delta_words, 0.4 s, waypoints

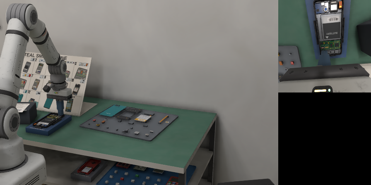R -377 691 1798, 0 100 0, -93 0 37, 0. Base. Camera 1539, 0 31 95, 100 1 0

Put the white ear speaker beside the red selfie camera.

R right 25 up 24 near 12 open 22 B500500500
